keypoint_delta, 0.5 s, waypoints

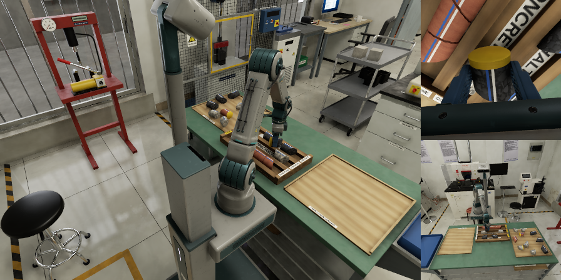R 322 773 1005, 0 100 -1, 19 1 98, 49. Base. Camera 886, -1 60 80, 100 1 0

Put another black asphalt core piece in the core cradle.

R441499688473502529529500474 B500500500
